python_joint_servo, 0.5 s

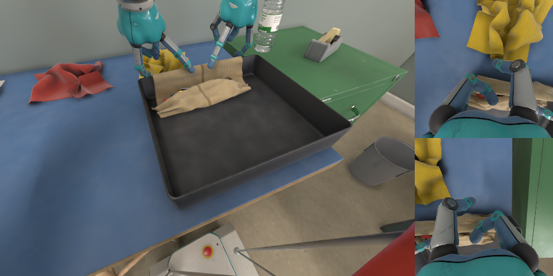R joints 62 58 -71 97 65 -68 -159, 530 -281 71, 29 1 -96, -79 -57 -24, 43, tips 0 -28 123, -17 0 79, 0 28 123, -99 0 106. L joints 85 0 -84 50 -109 70 34, 538 -75 70, 30 -1 -95, 76 -60 25, 43, tips 0 28 123, -17 0 79, 0 -28 124, -97 0 107. Torso joints 467. Base. Head -26 52. Camera 145 -33 254, 56 -27 -78, -44 -90 0
right.servo_j([1.083, 1.004, -1.233, 1.690, 1.136, -1.193, -2.773])
right.gripper.move(0.043)
right.move_thumb(0.000, -0.028, 0.123)
right.move_index(-0.017, 0.000, 0.079)
right.move_middle(0.000, 0.028, 0.123)
right.move_ring(-0.099, 0.000, 0.106)
left.servo_j([1.487, 0.008, -1.467, 0.878, -1.907, 1.217, 0.599])
left.gripper.move(0.043)
left.move_thumb(0.000, 0.028, 0.123)
left.move_index(-0.017, 0.000, 0.079)
left.move_middle(0.000, -0.028, 0.124)
left.move_ring(-0.097, 0.000, 0.107)
torso.move(0.467)
base.move(0.000, 0.000, 0.000)
head.move(-0.450, 0.901)

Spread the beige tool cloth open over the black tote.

right.servo_j([1.112, 1.042, -1.221, 1.760, 1.132, -1.219, -2.774])
right.gripper.move(0.042)
right.move_ring(-0.098, 0.000, 0.106)
left.servo_j([1.530, 0.048, -1.466, 0.977, -1.918, 1.247, 0.633])
left.gripper.move(0.044)
left.move_index(-0.017, 0.000, 0.080)
left.move_middle(0.000, -0.029, 0.123)
left.move_ring(-0.098, 0.000, 0.106)
